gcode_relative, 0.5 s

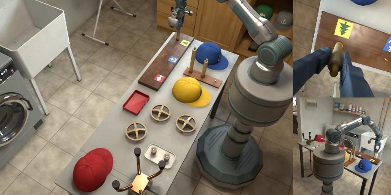R 719 -118 157, -1 0 -100, -24 97 0, 24. Base. Camera -197 1198 1422, 41 -44 -80, -73 -68 0

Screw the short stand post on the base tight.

G91 G1 X11.6 Y-4.6 Z-0.2 A-0.5 B0.0 C-63.9 S0.0
